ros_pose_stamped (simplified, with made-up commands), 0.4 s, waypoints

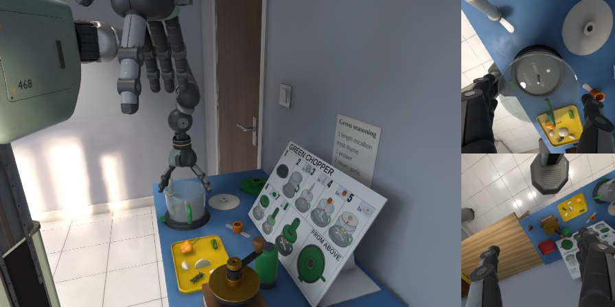R 442 -201 1379, 0 0 -100, 0 100 0, 126, tips 0 -75 145, 23 74 147, 0 74 147, -23 74 147. L 338 290 978, 0 0 -100, 100 -7 0, 126, tips 0 82 141, 23 -77 145, 0 -80 143, -23 -78 145. Base. Camera 584 -583 1436, -9 93 -35, 100 10 -1
right_pose: {position: {x: 0.4417, y: -0.2005, z: 1.3795}, orientation: {x: 0.000, y: -1.000, z: 0.000, w: 0.002}}
right_gripper: {position: 0.1261}
right_thumb: {thumb_x: 0.0000, thumb_y: -0.0753, thumb_z: 0.1451}
right_index: {index_x: 0.0230, index_y: 0.0736, index_z: 0.1467}
right_middle: {middle_x: 0.0000, middle_y: 0.0736, middle_z: 0.1467}
right_ring: {ring_x: -0.0230, ring_y: 0.0736, ring_z: 0.1467}
left_pose: {position: {x: 0.3380, y: 0.2896, z: 0.9775}, orientation: {x: 0.732, y: 0.681, z: -0.001, w: 0.002}}
left_gripper: {position: 0.1261}
left_thumb: {thumb_x: 0.0000, thumb_y: 0.0821, thumb_z: 0.1408}
left_index: {index_x: 0.0230, index_y: -0.0768, index_z: 0.1448}
left_middle: {middle_x: 0.0000, middle_y: -0.0801, middle_z: 0.1433}
left_ring: {ring_x: -0.0230, ring_y: -0.0776, ring_z: 0.1446}
base: {forward: 0.0000, left: 0.0000, turn_left: 0.000}

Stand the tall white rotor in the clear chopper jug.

right_pose: {position: {x: 0.4413, y: -0.2005, z: 1.3796}, orientation: {x: 0.000, y: -1.000, z: 0.000, w: 0.002}}
left_pose: {position: {x: 0.3370, y: 0.2901, z: 0.9991}, orientation: {x: 0.732, y: 0.681, z: -0.001, w: 0.001}}
left_thumb: {thumb_x: 0.0000, thumb_y: 0.0801, thumb_z: 0.1428}
left_index: {index_x: 0.0230, index_y: -0.0782, index_z: 0.1440}
left_middle: {middle_x: 0.0000, middle_y: -0.0779, middle_z: 0.1440}
left_ring: {ring_x: -0.0230, ring_y: -0.0789, ring_z: 0.1441}
base: {forward: 0.0001, left: -0.0001, turn_left: 0.000}
